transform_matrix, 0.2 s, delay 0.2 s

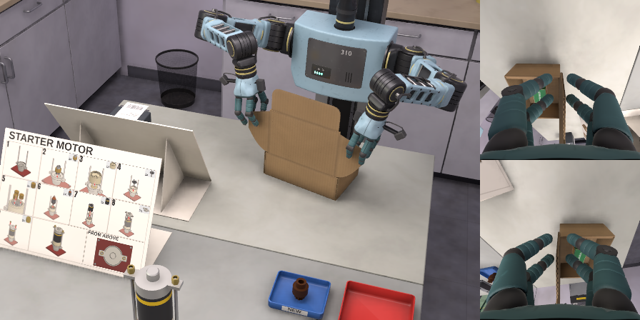R 522 -113 179, 2 21 -98, -99 12 1, 20, tips 19 -18 131, 19 18 131, -19 17 131, -19 -18 131. L 562 211 178, -2 -20 -98, 99 -12 0, 20, tips 19 17 131, 19 -19 131, -19 -18 131, -19 18 131. Base. Camera 2009 495 1124, -76 -33 -56, -42 91 3
right matrix: -0.121 -0.993 0.016 0.522 -0.971 0.122 0.206 -0.113 -0.206 0.009 -0.978 0.179; gripper: 0.020; thumb: 0.019 -0.018 0.131; index: 0.019 0.018 0.131; middle: -0.019 0.017 0.131; ring: -0.019 -0.018 0.131
left matrix: 0.123 0.992 -0.021 0.562 0.971 -0.124 -0.205 0.211 -0.206 0.005 -0.979 0.178; gripper: 0.020; thumb: 0.019 0.017 0.131; index: 0.019 -0.019 0.131; middle: -0.019 -0.018 0.131; ring: -0.019 0.018 0.131
base: 0.000 0.000 0.000

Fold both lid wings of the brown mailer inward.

right matrix: -0.216 -0.975 0.043 0.519 -0.952 0.221 0.213 -0.095 -0.217 0.005 -0.976 0.179; gripper: 0.006; thumb: 0.019 -0.012 0.131; index: 0.019 0.010 0.131; middle: -0.019 0.007 0.131; ring: -0.019 -0.010 0.131
left matrix: 0.030 1.000 -0.002 0.555 0.978 -0.030 -0.207 0.194 -0.207 0.004 -0.978 0.178; gripper: 0.007; thumb: 0.019 0.009 0.131; index: 0.019 -0.012 0.131; middle: -0.019 -0.010 0.131; ring: -0.019 0.012 0.131
